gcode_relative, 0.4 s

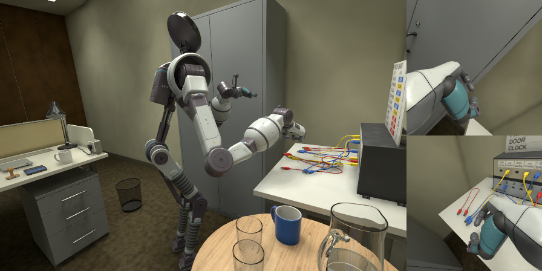R 614 -366 890, 23 60 -77, 83 -53 -16, 9, tips 24 37 133, 27 79 136, 8 54 93. L 534 -140 1159, 85 -40 -34, -42 -91 0, 7, tips 24 -39 133, 27 -78 135, 9 -54 93. Base. Camera -336 -1244 1251, 38 89 -24, 91 -40 -7

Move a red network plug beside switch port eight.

T1 G91 G1 X0.1 Y0.3 Z-76.0 A0.0 B0.0 C0.0 S8.9
T2 G91 G1 X0.0 Y0.0 Z0.0 A0.0 B0.0 C0.0 S6.8
